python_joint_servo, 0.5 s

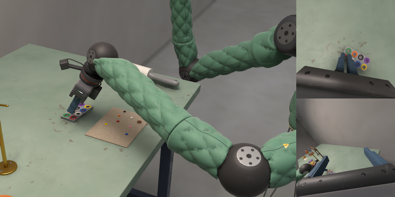R joints 20 50 48 128 -121 88 16, 541 -686 366, 98 -9 -18, -12 -98 -16, 110. L joints 80 -3 -75 75 -121 79 38, 845 -352 45, 37 -29 -88, -60 -80 0, 9. Torso joints 474. Camera 1101 670 683, -39 -77 -50, -90 42 5
right.servo_j([0.347, 0.876, 0.833, 2.232, -2.115, 1.541, 0.277])
right.gripper.move(0.110)
left.servo_j([1.398, -0.050, -1.310, 1.317, -2.117, 1.386, 0.666])
left.gripper.move(0.009)
torso.move(0.474)

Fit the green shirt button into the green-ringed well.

right.servo_j([0.347, 0.876, 0.834, 2.233, -2.114, 1.542, 0.278])
left.servo_j([1.388, -0.099, -1.324, 1.224, -2.134, 1.330, 0.629])
